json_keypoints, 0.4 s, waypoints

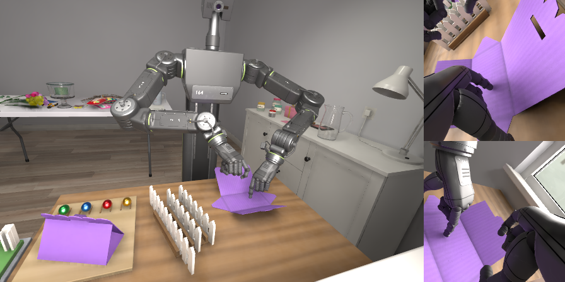R 505 -2 90, 16 9 -98, 80 58 19, 31, tips 13 9 91, 13 69 92, 5 37 62, -8 34 55, -18 33 50. L 485 109 15, -4 9 -100, -44 89 10, 59, tips 13 11 103, 13 -86 104, 5 -37 62, -9 -33 56, -18 -33 50. Base. Camera 1037 -229 424, -91 24 -35, 23 97 7
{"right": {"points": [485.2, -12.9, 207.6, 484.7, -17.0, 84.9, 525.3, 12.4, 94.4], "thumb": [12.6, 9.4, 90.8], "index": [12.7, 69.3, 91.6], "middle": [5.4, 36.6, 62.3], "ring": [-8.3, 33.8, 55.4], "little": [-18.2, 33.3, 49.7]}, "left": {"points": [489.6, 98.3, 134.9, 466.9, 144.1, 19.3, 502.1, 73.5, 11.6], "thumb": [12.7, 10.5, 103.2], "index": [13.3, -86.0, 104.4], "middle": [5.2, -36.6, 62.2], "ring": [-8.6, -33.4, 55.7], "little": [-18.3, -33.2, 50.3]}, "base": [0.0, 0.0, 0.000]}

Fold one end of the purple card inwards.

{"right": {"points": [514.5, -54.1, 166.3, 508.9, -64.6, 44.3, 538.6, -23.8, 49.9], "thumb": [12.0, 9.6, 90.2], "index": [12.5, 68.8, 91.8], "middle": [5.4, 36.5, 62.0], "ring": [-8.4, 33.2, 54.9], "little": [-18.1, 33.3, 49.8]}, "left": {"points": [489.6, 98.4, 129.6, 468.9, 140.0, 14.4, 497.4, 82.5, 6.6], "thumb": [12.6, 10.3, 103.3], "index": [13.9, -75.3, 106.5], "middle": [5.4, -36.1, 62.8], "ring": [-8.4, -33.8, 55.3], "little": [-17.2, -32.9, 50.5]}}
